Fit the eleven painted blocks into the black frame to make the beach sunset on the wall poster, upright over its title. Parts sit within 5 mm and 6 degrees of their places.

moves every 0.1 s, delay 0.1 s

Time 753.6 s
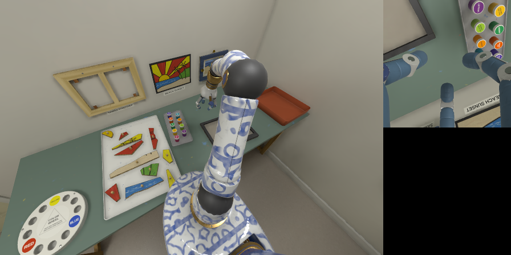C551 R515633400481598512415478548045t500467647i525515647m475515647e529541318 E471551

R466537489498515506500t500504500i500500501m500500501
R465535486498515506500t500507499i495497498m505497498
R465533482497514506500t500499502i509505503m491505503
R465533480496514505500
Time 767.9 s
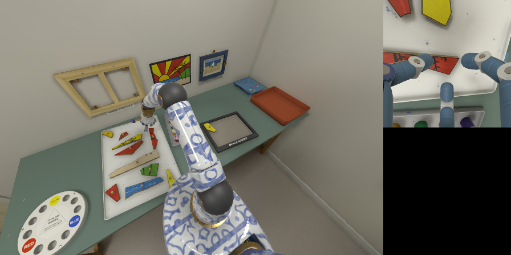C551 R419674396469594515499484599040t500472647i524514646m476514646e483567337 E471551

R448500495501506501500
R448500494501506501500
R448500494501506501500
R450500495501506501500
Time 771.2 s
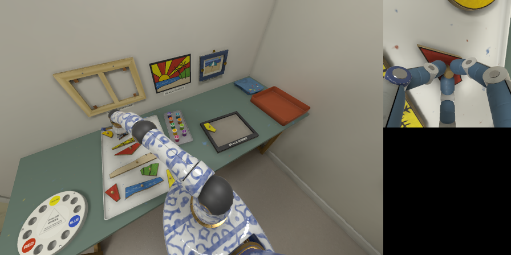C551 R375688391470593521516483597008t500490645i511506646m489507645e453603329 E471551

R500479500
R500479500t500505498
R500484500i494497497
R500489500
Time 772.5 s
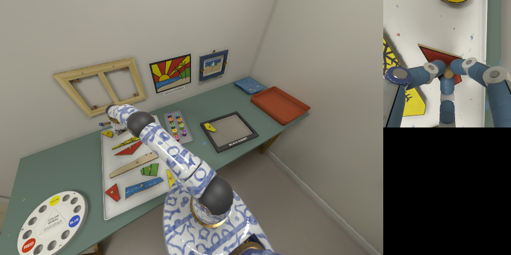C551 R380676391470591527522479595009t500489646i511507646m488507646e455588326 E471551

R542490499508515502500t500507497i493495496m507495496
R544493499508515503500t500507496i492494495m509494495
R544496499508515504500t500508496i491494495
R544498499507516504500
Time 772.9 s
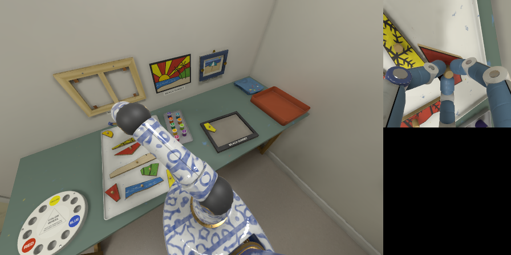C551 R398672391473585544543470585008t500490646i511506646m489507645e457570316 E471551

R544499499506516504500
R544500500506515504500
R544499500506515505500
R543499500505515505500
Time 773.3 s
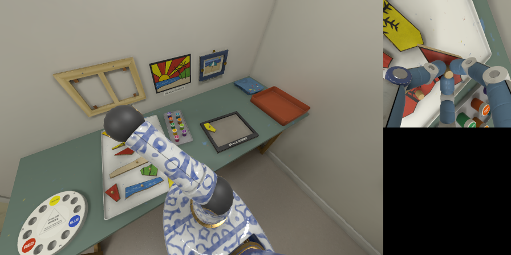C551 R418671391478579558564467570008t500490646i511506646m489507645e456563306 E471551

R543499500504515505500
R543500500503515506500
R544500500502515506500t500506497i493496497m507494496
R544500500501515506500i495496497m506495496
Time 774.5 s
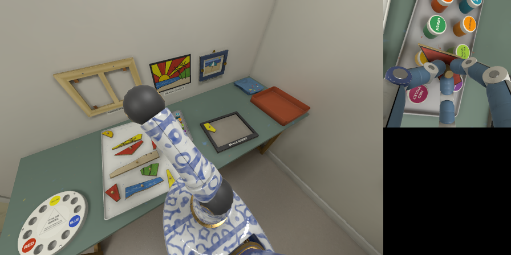C551 R475671392500577564598488513009t500489646i511506646m488506646e470553311 E471551

R543501501493514504500
R543501502492514503500
R543500501492515503500
R543500501491515503500
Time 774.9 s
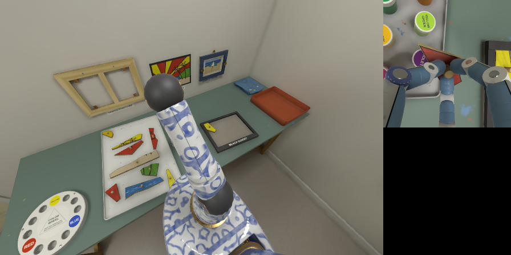C551 R494672392509584554600495492009t500489646i511506646m488506646e482549318 E471551

R544501501490515503500
R543502502490515502500
R543502502490515501500
R543502502490515500500
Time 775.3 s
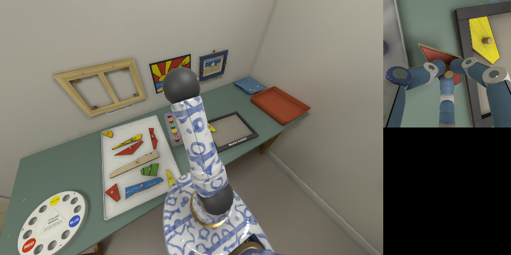C551 R513673392516591539595496471009t500489646i511506646m488506646e492548323 E471551

R542503501490515500500
R538507501491514499500e509513518
R532513501492511499500e508516520
R521516501495507499500e505516518
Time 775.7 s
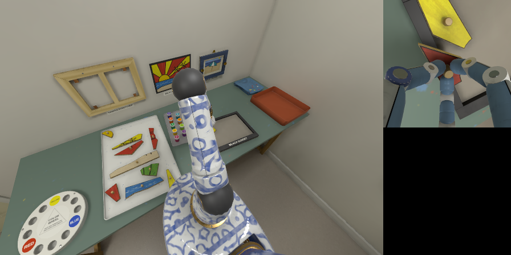C551 R531675392522595521587490452009t500489646i511506646m488506646e497552330 E471551

R510516501498504499500
R503512500
R501508500t499506497i496496497m506497497
R501503499500500500500
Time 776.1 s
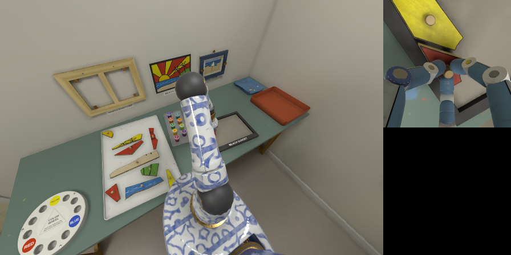C551 R536681392524596517584488448009t500489646i511506646m488506646e499558336 E471551

hold
R500500500
hold
hold
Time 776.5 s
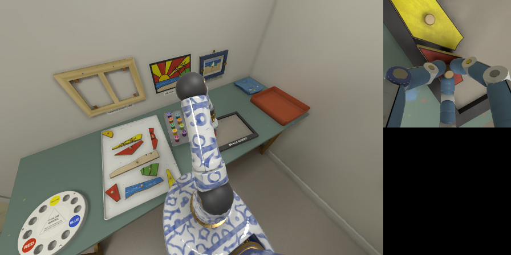C551 R536682392524596517584488448009t500490646i512506646m489507645e499558337 E471551

R499500500500501501500
R499500500501502501500
R500501501501502501500
R500502501t499506497i495497498m505495497
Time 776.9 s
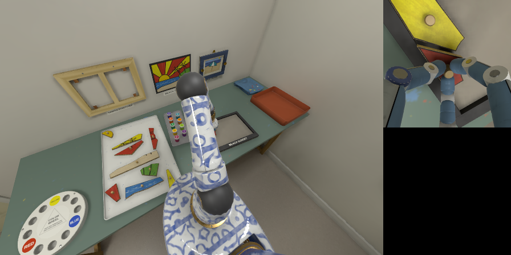C551 R535682392523596517584489446009t500490646i512506646m489507645e499558337 E471551

R500504500
R499504500
R499504500
R500505500
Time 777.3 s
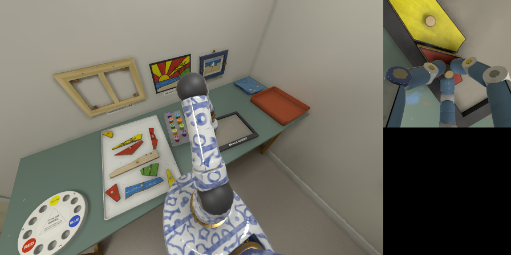C551 R535684393523596517583489446009t500490646i512506646m489507646e499559338 E471551

R499505500
R498505501500501500500
R497504502
R497503503
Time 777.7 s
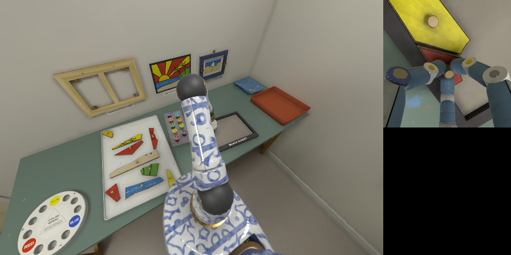C551 R535686393523596516583489445009t500490646i512506646m489507646e499561339 E471551

hold
R499501501
hold
hold
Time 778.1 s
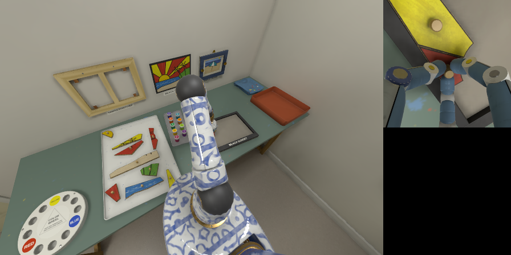C551 R534687394523596517583489445009t500490646i512506646m489507645e498562340 E471551

hold
Rt500503499i497499499m503497499
R500499500t500501500i499500500m501500500
Rt500499500i501500500m499500500
R500499500t500498500i502501500m498501500
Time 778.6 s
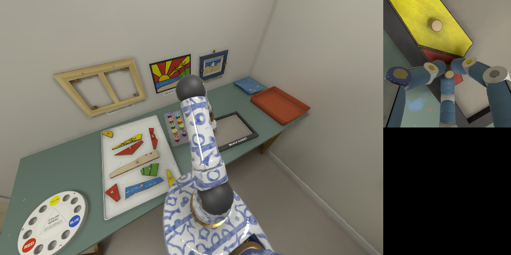C551 R534687394523596517583489445010t500489646i512507647m488508646e498562340 E471551

R500498500t500497499
R500496500t500497500i503501500m497501500
R500488500t500490500i507504500m492504500
R499480499t500486501i510506500m489506501
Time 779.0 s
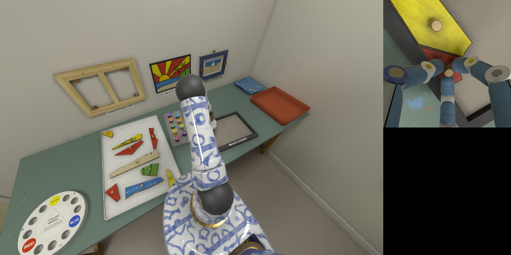C551 R534685394523596516583489445016t500486646i515508647m486509646e498561339 E471551

R497475498501499500500
R493475498502497500500m495503500
R483483494505494500500m498501500
R473491491508491499500t500499500
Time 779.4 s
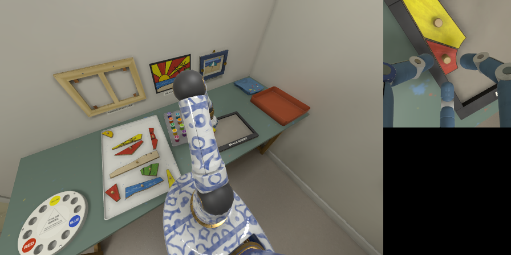C551 R531675393522595520585491447038t500473647i523513647m477514647e497555333 E471551

R465497488510489498500
R460500486512487498500
R458500484512486498500
R459500484511486497500
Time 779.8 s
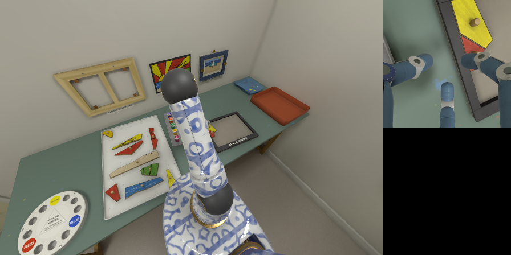C551 R516674388520590539593496462039t500472647i524514647m476514647e491549324 E471551

R459501485510487496500
R459501485510487496500
R459500484509487496500e466507476
R460500483508487495500e465509473
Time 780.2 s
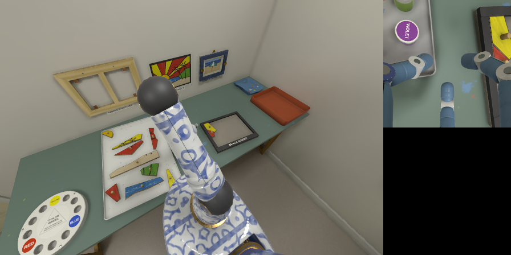C551 R497674381515582556598495481039t500472647i524514647m476514647e479549315 E471551

R460501483506487494500e466510471
R460501483505487494500e469510468
R461500482504487494500e472510466
R461500482503487495500e476509464
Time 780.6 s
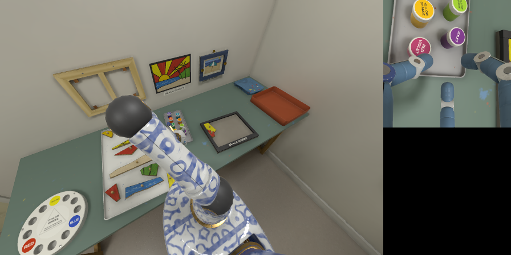C551 R480674374510575565599488500039t500472647i524514647m476514647e464553302 E471551

R461500482501487494500e480509464
R461500481500488494500
R462500480499488494500
R462500480497487494500
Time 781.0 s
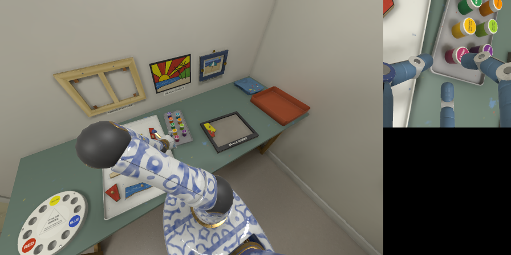C551 R462674366503574568596479518039t500472647i524514647m476514647e455557286 E471551

R462500480496487494500
R462499480495487495500
R463499479493487495500
R463500479492487495500
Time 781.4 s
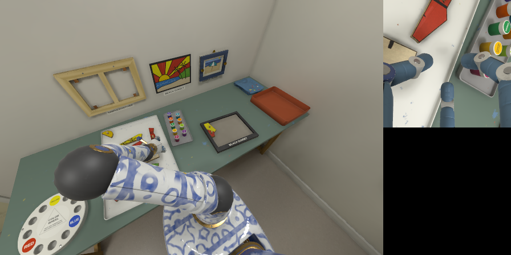C551 R445674357497578562588473538039t500472647i524514647m476514647e453558272 E471551

R463499479492486496500
R463499478491486497500
R464500478489486497500
R465501478489486498500
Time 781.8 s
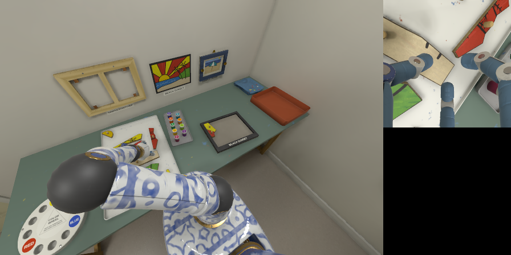C551 R429674347491586551576473559039t500472647i524514647m476514647e454557268 E471551

R468506480490488499500
R473511484491490499500
R482515490494493500500
R491517495497496501500
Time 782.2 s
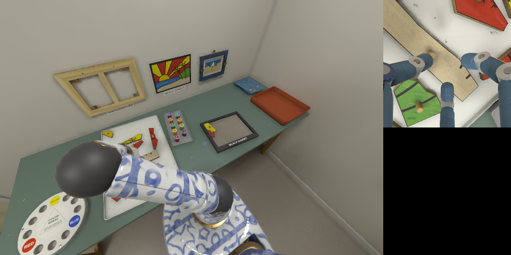C551 R416678338486592536564480574039t500472647i524514647m476514647e454556273 E471551

R498513498
R500508499499500500500
hold
hold
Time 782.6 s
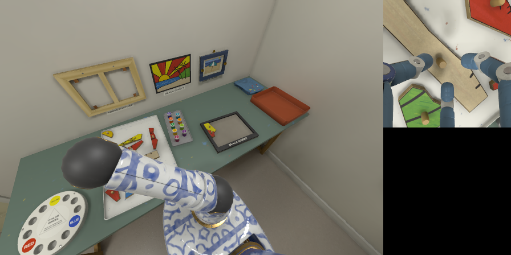C551 R415683337485593534563482576039t500472647i524514647m476514647e452559277 E471551

hold
R500503501t500505500i495497500m504497500
R500507501
R501510501t500505500m504497500
R501513501t500505500i495497500m505497500
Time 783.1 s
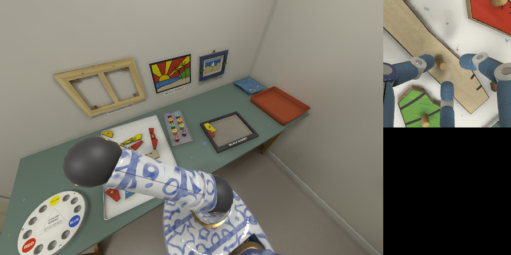C551 R414684337485593534563482576033t500476647i521512647m478512647e452560278 E471551

R501512500t500505500i495497500
R500508499t500505500i495497500m505498500
R501504500t500505500i495497500m505497500
Rt500505500i495497500m504497500
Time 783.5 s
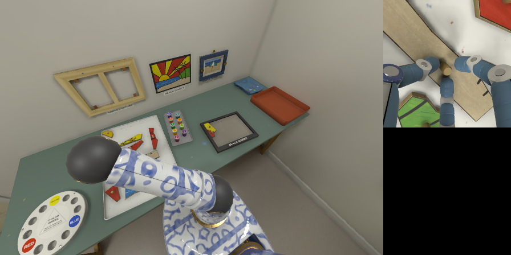C551 R415689337485593534563482576021t500482647i516509647m483510647e450562280 E471551

R500502501t500505500i495497500m504497500
R500502500t500504500i495497499m504497500
Rt500499500i499500499m504497500
Rm504497500
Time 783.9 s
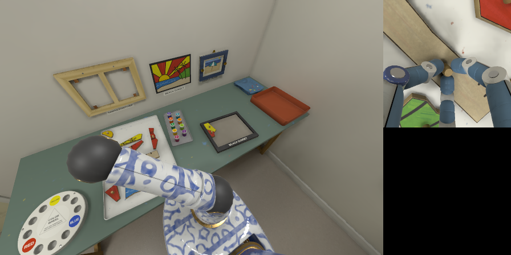C551 R414689338485593534563482576011t500487646i512507648m488507647e449562281 E471551

Rt500503499i494496497m503498498
R500502500t500507498i489494495m506497496
Rt500510496i486492493m509495494
R500501500m510494494
R501499500i487491493
R501496500
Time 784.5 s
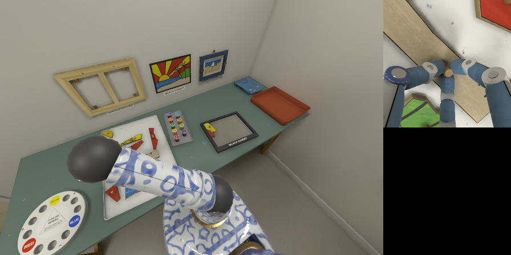C551 R415689338485593534563482576008t500488646i511507647m490506646e449563281 E471551

R500490500t500506497i490492494m508495495
R500483500t500505497i492493495m507496496
R500478500t500506497
R500477500t500507497
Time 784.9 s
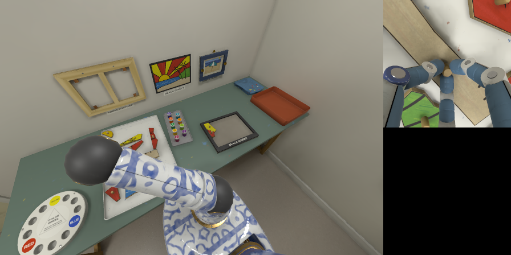C551 R415684337485593534563482576008t500487646i510506647m490505646e451560279 E471551

R500482500t500508496i491493494m508496495
R500489500t500509496i490493494m510495495
Rt500510495i489492493
Rm510495495
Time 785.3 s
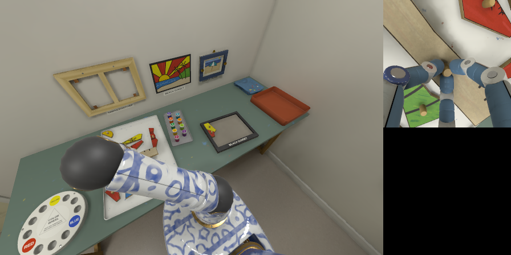C551 R415677338485593534563482576008t500487646i510506647m490505646e455556276 E471551

hold
R500499500i490492494
hold
R503497502
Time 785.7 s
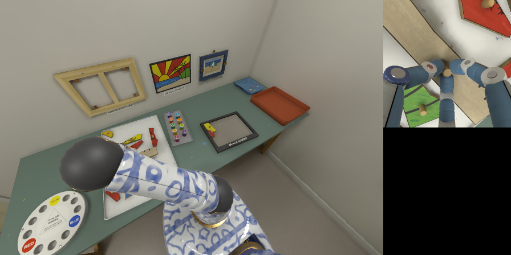C551 R415677338485593534563482576008t500487646i510506647m490505646e455556276 E471551

R507495506502500501500
R518491513504500502500
R528487521506500502500
R537487528508500503500
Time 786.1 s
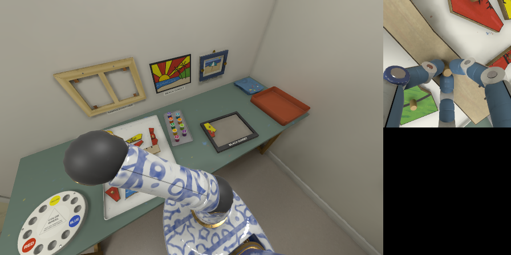C551 R420675342483591538563480575008t500487646i510506647m490505646e457553277 E471551

R541490531509500503500
R543494532509501503500
R544496531508501503500e520491532
R544497530508500502500e520494531
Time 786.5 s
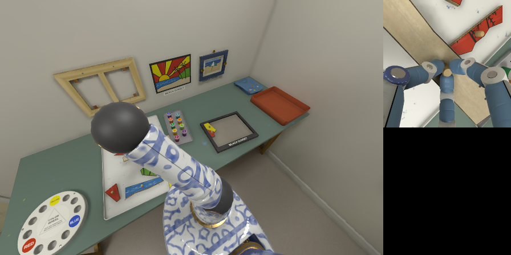C551 R438671356479584550565474572008t500487646i510506647m490505646e466547289 E471551

R544497529507500502500e520496531
R545497528507500502500e520498530
R545497527506501502500e520499529
R545498525505501502500e521501527
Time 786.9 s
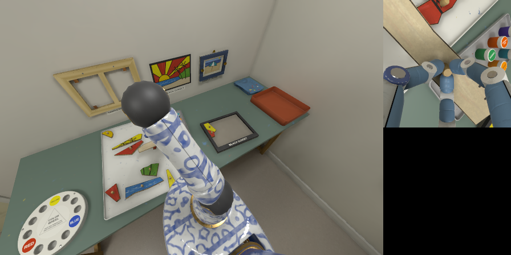C551 R457669369476578558565468569008t500487646i510506647m490505646e475545303 E471551

R545498524504500502500e522502526
R546498522504500501500i491491494m509494494
R546498520
R546499518501500501500
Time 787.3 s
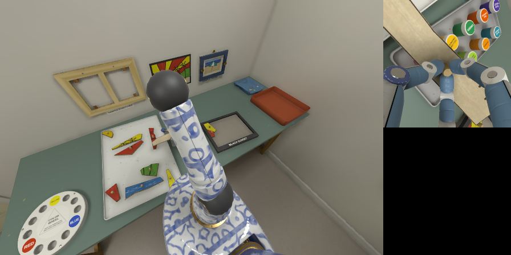C551 R477669379475574563567466566008t500487646i511505647m490505646e485545314 E471551

R547499517
R548500515500501500500
R548500513499501499500e527502513
R548500511497500499500e528502511
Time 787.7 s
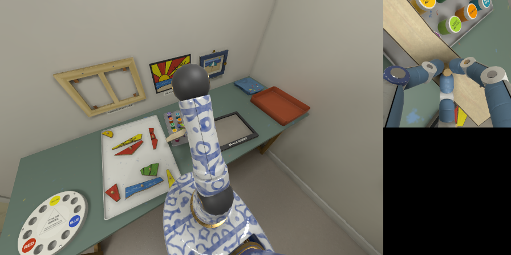C551 R498669386475573563567466566008t500487646i511505647m490505646e498546323 E471551

R549500509496500499500e529501509
R550500508495500498500e529502507
R549501506495500498500
R550502504494501498500
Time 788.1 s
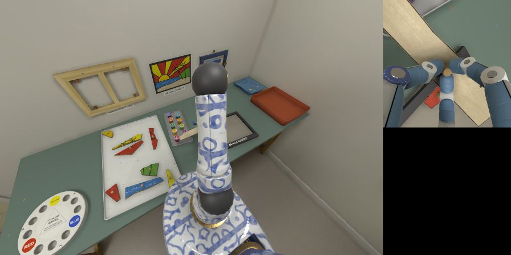C551 R519669390476578558566469568008t500487646i511505647m490505646e511546327 E471551

R550502503492501497500
R550502501491500497500
R550502500491500497500e516509508
R551503499491500496500e511512511
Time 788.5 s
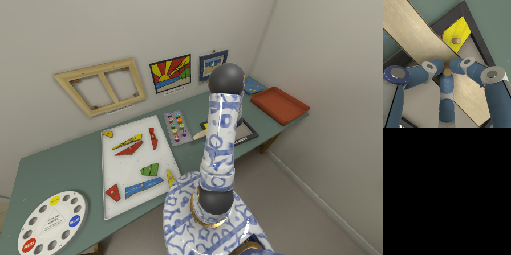C551 R541670391479585549566475571008t500487646i511505647m490505646e522548329 E471551

R550503498490500496500
R551503497490500496500
R551504496490500496500m508495495
R545507496490501496500
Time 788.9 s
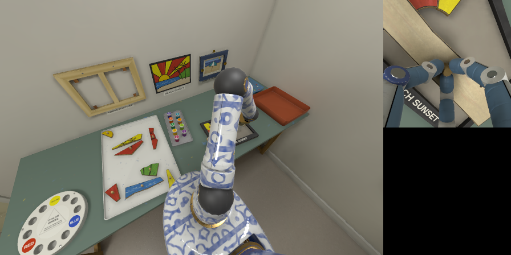C551 R564672389484592536564482574008t500487646i511505647m490505646e527554335 E471551

R537510497492501497500
R524515498495500498500
R513519499497500499500
R504516500499500499500
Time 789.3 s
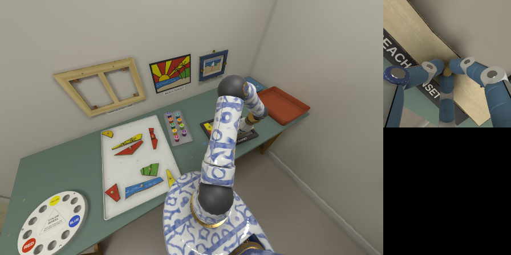C551 R578678388487596526564488576008t500487646i511505647m490505646e532563342 E471551

R501510500
hold
hold
hold
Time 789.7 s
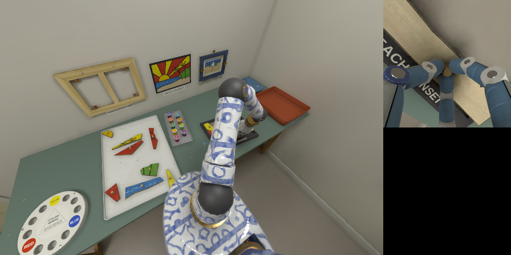C551 R579681388488596525564488576008t500487646i511505647m490505646e533567344 E471551

hold
hold
R499500500500501504500t500511495i491492495m507494496
R499501501499502507500
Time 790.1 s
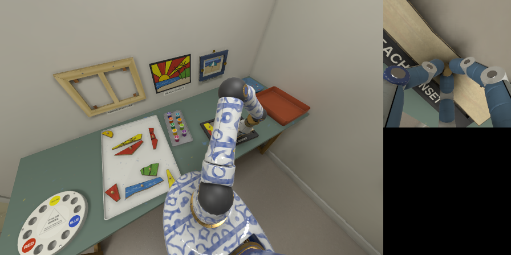C551 R579681388487596525564489576008t500487646i511505647m490505646e533567344 E471551

R500501501499502506500
R500501499499501503500
R499502499499500501500
R500503500
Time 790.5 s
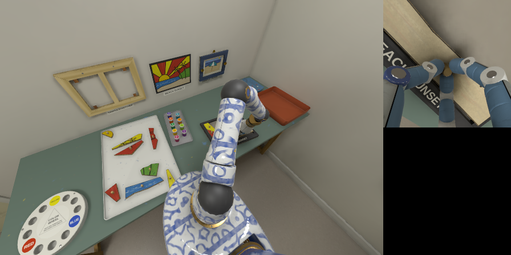C551 R578682388481595524567494574008t500487646i511505647m490505646e536569345 E471551

R501503501
R501503500
R502503501
R503502501
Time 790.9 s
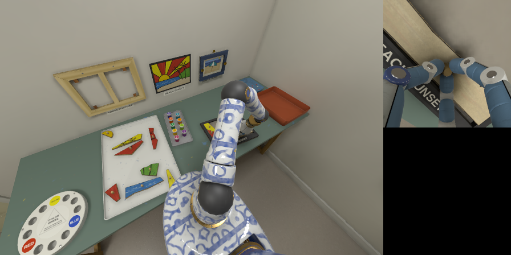C551 R579684388481595524567495574008t500487646i511505647m490505646e537570345 E471551

R502502500
R502503499501500499500
R502503498501500498500
R502503497501501497500
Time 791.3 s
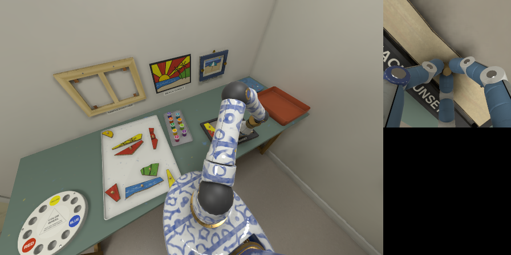C551 R579685388481595524566494575008t500487647i511505647m490504646e537571346 E471551

R502503496
R502503496501500498500
R502502497
R501501498
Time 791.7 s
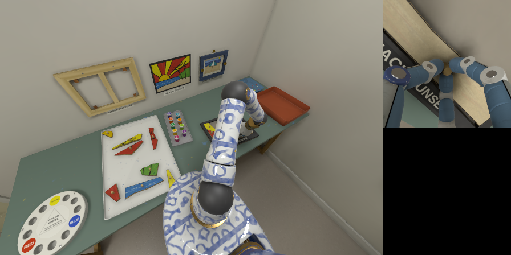C551 R580686387484595526566491574008t500487647i512505647m491504646e537570345 E471551

R501501499500501500500
hold
R500501499
hold
Rt500509495i492494495m505496497
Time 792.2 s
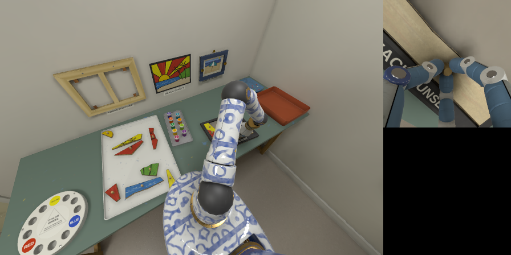C551 R580686387485595526567491574008t500487647i512505647m491504646e537570345 E471551

Rt500503498i497498498m502499499
R500500500t500499500i501500500m499500500
Rt500498500i501500500m499500500
Rt500498500i502500500m498501500
R500499500t500498500i502501500m498501500
R500496500t500495500i505503500m495503500
R500485500t500490500i509506499m491506500
